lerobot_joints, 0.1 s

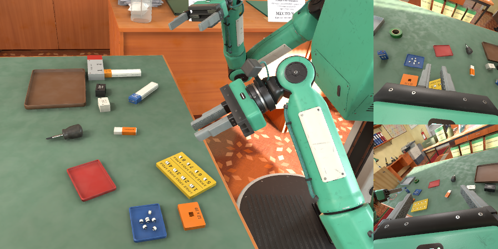R joints 32 23 -13 134 -129 76 22, 547 -104 264, 66 70 -28, 64 -72 -28, 110. L joints 31 44 -22 141 -158 100 56, 536 282 182, 82 8 -57, 17 -98 10, 22. Torso joints 473. Camera 633 820 568, -11 -82 -57, -99 6 10
{"right_j1.pos": 32.0, "right_j2.pos": 23.0, "right_j3.pos": -13.0, "right_j4.pos": 134.4, "right_j5.pos": -128.9, "right_j6.pos": 75.8, "right_j7.pos": 21.6, "right_grip.pos": 100, "left_j1.pos": 30.7, "left_j2.pos": 44.5, "left_j3.pos": -22.2, "left_j4.pos": 141.4, "left_j5.pos": -157.5, "left_j6.pos": 100.1, "left_j7.pos": 56.3, "left_grip.pos": 20, "t1.pos": 472.5}

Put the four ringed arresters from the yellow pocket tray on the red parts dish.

{"right_j1.pos": 32.1, "right_j2.pos": 23.0, "right_j3.pos": -13.0, "right_j4.pos": 134.4, "right_j5.pos": -128.9, "right_j6.pos": 75.8, "right_j7.pos": 21.6, "right_grip.pos": 100, "left_j1.pos": 33.9, "left_j2.pos": 44.4, "left_j3.pos": -33.1, "left_j4.pos": 138.7, "left_j5.pos": -162.5, "left_j6.pos": 105.5, "left_j7.pos": 65.6, "left_grip.pos": 20, "t1.pos": 472.1}
